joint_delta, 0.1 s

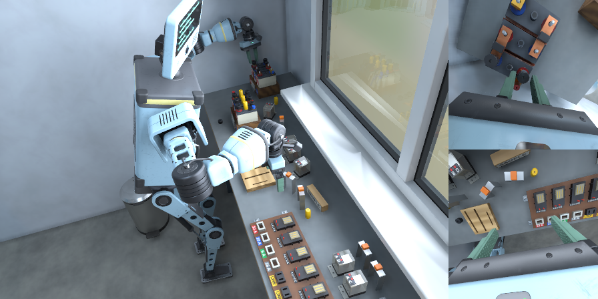R joints 29 104 -6 124 104 -85 32, 333 -436 204, 0 1 -100, 0 -100 -1, 110. L joints 104 62 -77 65 -85 94 107, 536 516 168, 4 -18 -98, -97 -25 1, 31. Torso joints 467. Base. Camera 96 -1275 1113, 7 76 -65, 96 -22 -15

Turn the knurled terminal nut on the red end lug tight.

R503501498500501500499500 L524491470524461511546500 B500500500
